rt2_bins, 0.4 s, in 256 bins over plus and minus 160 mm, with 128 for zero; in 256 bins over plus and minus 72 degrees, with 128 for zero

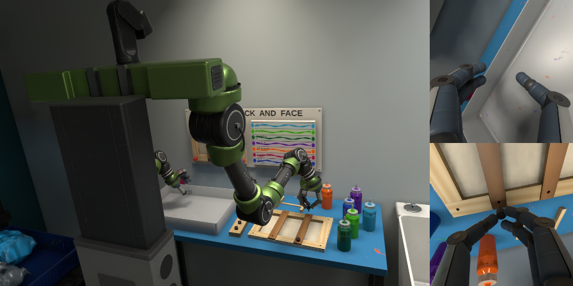R 600 -390 75, 19 10 -98, 12 99 12, 6, tips 0 -14 145, 12 13 147, -12 6 146. L 641 222 87, 72 -26 -64, -68 -44 -59, 46, tips 0 32 145, 12 -31 147, -12 -31 147. Base. Camera -713 -571 805, 87 40 -30, 39 -92 -10

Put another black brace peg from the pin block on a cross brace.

0 128 128 123 128 128 128 255 128 128 128 128 128 128 128 128 128 128 128 128 128 128 128 162 128 128 128 128 128 128 128 128 128 128 128 128
